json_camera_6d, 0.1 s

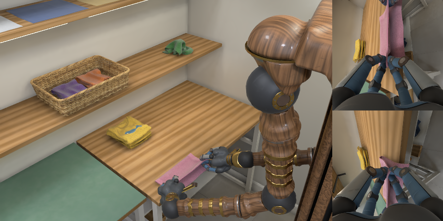R 201 261 1688, -60 13 79, -21 93 -31, 2, tips 0 -10 179, 10 4 179, -1 12 180, -11 -3 179. L 31 360 1546, 3 -9 100, 95 30 0, 0, tips 0 10 180, 14 -2 179, 2 -9 182, -10 2 181. Base. Camera 1196, -3 -83 -55
{"right": {"position": [0.201, 0.261, 1.688], "rotation": [0.777, 0.347, 0.525, -0.205, 0.929, -0.309], "gripper": 0.002, "thumb": [0.000, -0.010, 0.179], "index": [0.010, 0.004, 0.179], "middle": [-0.001, 0.012, 0.180], "ring": [-0.011, -0.003, 0.179]}, "left": {"position": [0.031, 0.360, 1.546], "rotation": [0.296, -0.951, -0.095, 0.955, 0.297, 0.001], "gripper": 0.000, "thumb": [0.000, 0.010, 0.180], "index": [0.014, -0.002, 0.179], "middle": [0.002, -0.009, 0.182], "ring": [-0.010, 0.002, 0.181]}, "base": [0.000, 0.000, 0.000]}

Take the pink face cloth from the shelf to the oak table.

{"right": {"position": [0.202, 0.261, 1.689], "rotation": [0.774, 0.347, 0.529, -0.208, 0.929, -0.306], "gripper": 0.000, "thumb": [0.000, 0.023, 0.154], "index": [-0.034, 0.000, 0.141], "middle": [0.000, -0.035, 0.140], "ring": [0.031, 0.000, 0.142]}, "left": {"position": [0.031, 0.361, 1.546], "rotation": [0.299, -0.949, -0.098, 0.954, 0.300, 0.005], "gripper": 0.000, "thumb": [0.000, -0.024, 0.154], "index": [-0.031, 0.000, 0.142], "middle": [0.000, 0.041, 0.140], "ring": [0.035, 0.000, 0.139]}, "base": [0.000, 0.000, 0.000]}
